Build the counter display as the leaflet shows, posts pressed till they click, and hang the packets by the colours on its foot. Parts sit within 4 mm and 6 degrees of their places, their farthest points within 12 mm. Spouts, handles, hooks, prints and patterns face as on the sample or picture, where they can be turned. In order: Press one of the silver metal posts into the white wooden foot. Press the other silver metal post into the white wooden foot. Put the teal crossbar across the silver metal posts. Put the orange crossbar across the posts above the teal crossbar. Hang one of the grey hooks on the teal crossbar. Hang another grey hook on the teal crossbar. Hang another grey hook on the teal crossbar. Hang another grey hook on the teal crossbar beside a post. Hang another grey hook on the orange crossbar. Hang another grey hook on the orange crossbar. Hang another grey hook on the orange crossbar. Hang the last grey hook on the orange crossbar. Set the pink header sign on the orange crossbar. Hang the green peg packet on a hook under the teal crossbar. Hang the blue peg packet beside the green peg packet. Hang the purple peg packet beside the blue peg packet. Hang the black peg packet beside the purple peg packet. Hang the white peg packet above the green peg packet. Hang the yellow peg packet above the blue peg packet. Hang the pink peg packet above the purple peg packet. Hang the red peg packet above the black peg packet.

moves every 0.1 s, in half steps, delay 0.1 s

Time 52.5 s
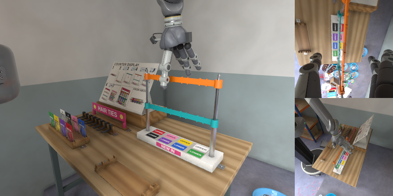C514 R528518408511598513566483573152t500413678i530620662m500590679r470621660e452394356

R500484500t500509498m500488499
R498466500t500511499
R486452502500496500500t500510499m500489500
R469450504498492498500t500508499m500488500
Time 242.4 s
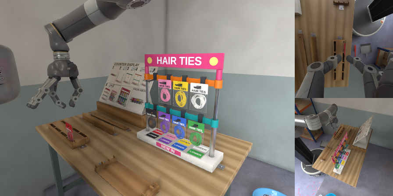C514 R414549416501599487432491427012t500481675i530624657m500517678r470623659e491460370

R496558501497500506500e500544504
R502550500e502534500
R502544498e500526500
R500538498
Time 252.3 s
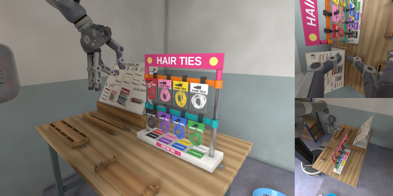C514 R471510418549580535444559442012t500481676i530624657m500517678r470623658e504419330

hold
hold
hold
R500502500
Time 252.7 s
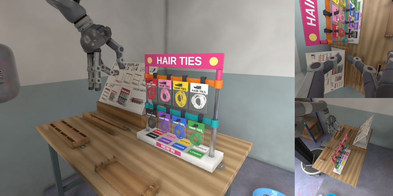C514 R471510418549580535444559442012t500481676i530624657m500517678r470623658e504419330

R500508500e500510500
R500522500e500522500
R500534500e500534500
R500544500e500542504
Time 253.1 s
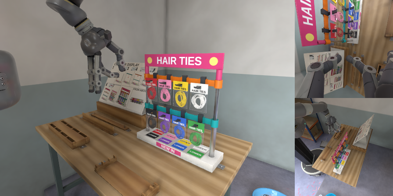C514 R471514418549580535444559442012t500481676i530624657m500517678r470623658e504423330

R500548500e500544504
R500546500e500542502
R500542498e500540500
R500540498e500540500
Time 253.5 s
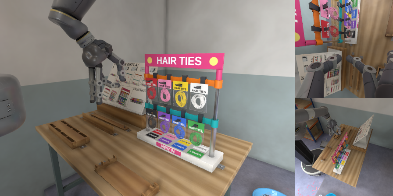C514 R471525418549580535444559442012t500481676i530624657m500517678r470623658e504433331

R500536500e500538500
R500536500e500538500
R500538500e500538500
R500538500e500538500
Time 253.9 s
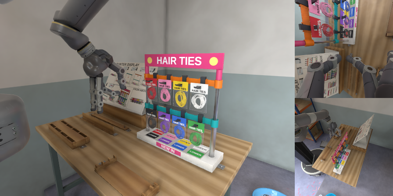C514 R471533418549580535444559442012t500481676i530624657m500517678r470623658e504441331

R500534500e498536500
R500536500e498538500
R500540500e500540500
R500536500e500538498
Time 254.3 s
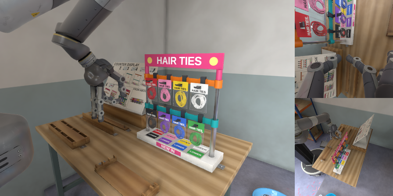C514 R471542418549580535444559442012t500481676i530624657m500517678r470623658e504450331

R500524500e499532494
Re499518496
hold
hold
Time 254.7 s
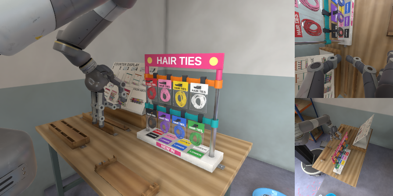C514 R471544418549580535444559442012t500481676i530624657m500517678r470623658e504454330

hold
hold
R511502491506506503500t500497500m500504500
R522506483511512505500t500495500m500505500
R538508472515518510500
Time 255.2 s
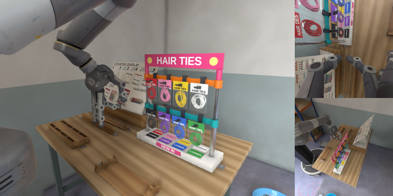C514 R473545417549580535441560446015t500480676i530624657m500518678r470623658e506455327

R546508467519522512500e536530434
R551508464523526513500t500499500e539538426
R551510464523526513500e536538424
R551510464523526513500e530536421
